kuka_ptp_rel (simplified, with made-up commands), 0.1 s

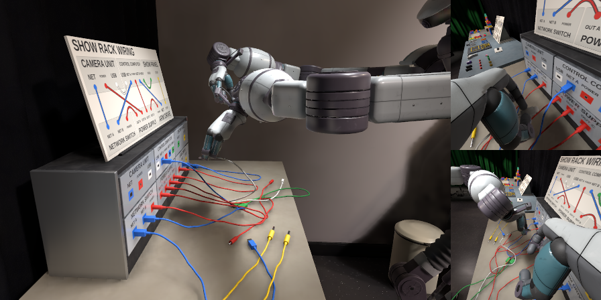R joints 115 46 -71 70 125 -89 -27, 781 -239 1133, -41 20 -89, 42 91 1, 21, tips 24 29 134, 25 87 135, 9 54 93. L joints 117 21 -91 92 52 -110 152, 833 33 992, 37 -8 -93, -19 -98 1, 3, tips 25 -40 134, 27 -71 136, 9 -56 78. Torso joints 421. Base. Camera 698 960 1275, 8 -96 -26, -100 -8 -1

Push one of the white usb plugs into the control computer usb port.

R: PTP_REL {A1 0.09, A2 -0.02, A3 0.02, A4 -0.06, A5 0.01, A6 -0.06, A7 0.01}
R: GRIP(21.5)
L: PTP_REL {A1 0.16, A2 0.08, A3 0.16, A4 -3.03, A5 0.10, A6 0.22, A7 0.18}
L: GRIP(0.0)
L: SET_index({index_x -0.2, index_y 1.0, index_z -1.0})
